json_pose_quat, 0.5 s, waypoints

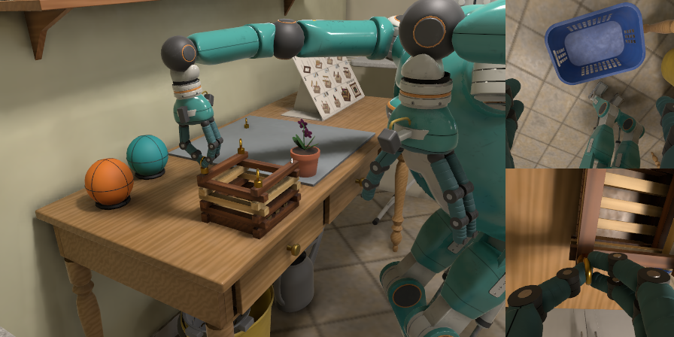R 610 12 152, -13 2 -99, -89 44 13, 0, tips 0 -6 144, 12 6 145, -12 6 145. L 310 423 219, 0 -1 -100, 56 -83 1, 126, tips 0 75 145, 12 -74 147, -12 -74 147. Base. Camera 551 946 514, -5 -92 -39, -100 7 -5
{"right": {"position": [0.610, 0.012, 0.152], "rotation": [0.050, 0.528, -0.847, -0.044], "gripper": 0.000, "thumb": [0.000, -0.006, 0.144], "index": [0.012, 0.006, 0.145], "middle": [-0.012, 0.006, 0.145]}, "left": {"position": [0.310, 0.423, 0.219], "rotation": [0.003, 0.956, 0.293, 0.000], "gripper": 0.126, "thumb": [0.000, 0.075, 0.145], "index": [0.012, -0.074, 0.147], "middle": [-0.012, -0.074, 0.147]}, "base": [0.000, 0.000, 0.000]}

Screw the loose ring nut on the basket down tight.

{"right": {"position": [0.613, 0.014, 0.150], "rotation": [0.006, -0.019, -0.999, -0.047], "thumb": [0.000, 0.010, 0.136], "index": [0.012, -0.010, 0.137], "middle": [-0.012, -0.012, 0.136]}}
